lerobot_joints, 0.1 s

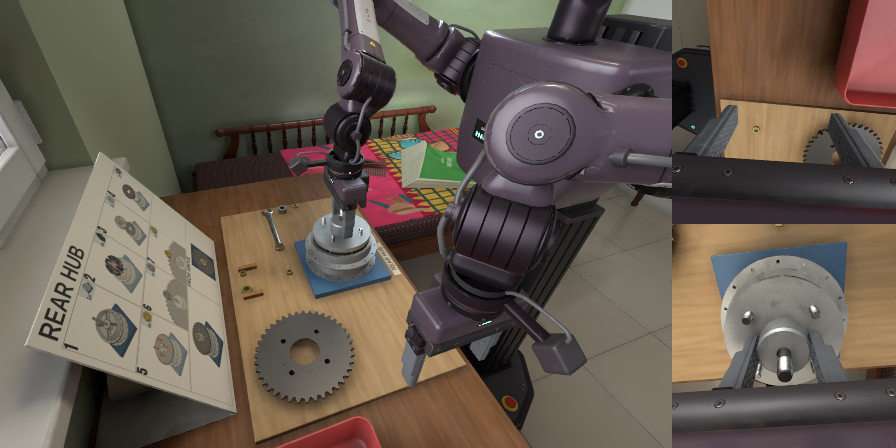R joints 124 18 -121 111 -61 23 1, 423 -52 124, 0 0 -100, -1 -100 0, 48. L joints 139 59 -132 117 -81 21 51, 422 297 171, 0 0 -100, 100 1 0, 89. Torso joints 666. Base. Camera 633 459 552, -28 -74 -61, -94 34 2
{"right_j1.pos": 124.3, "right_j2.pos": 18.2, "right_j3.pos": -120.6, "right_j4.pos": 111.3, "right_j5.pos": -61.0, "right_j6.pos": 23.4, "right_j7.pos": 0.8, "right_grip.pos": 43, "left_j1.pos": 139.0, "left_j2.pos": 58.8, "left_j3.pos": -132.2, "left_j4.pos": 116.7, "left_j5.pos": -81.1, "left_j6.pos": 21.3, "left_j7.pos": 50.9, "left_grip.pos": 81, "t1.pos": 665.8, "forward.pos": 0.0, "left.pos": 0.0, "turn_left.pos": 0.0}

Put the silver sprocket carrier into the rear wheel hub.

{"right_j1.pos": 124.2, "right_j2.pos": 17.8, "right_j3.pos": -120.6, "right_j4.pos": 111.2, "right_j5.pos": -61.1, "right_j6.pos": 23.1, "right_j7.pos": 1.0, "right_grip.pos": 58, "left_j1.pos": 137.2, "left_j2.pos": 55.6, "left_j3.pos": -130.5, "left_j4.pos": 111.9, "left_j5.pos": -80.0, "left_j6.pos": 23.8, "left_j7.pos": 49.8, "left_grip.pos": 66, "t1.pos": 665.8, "forward.pos": 0.1, "left.pos": 0.0, "turn_left.pos": 0.0}
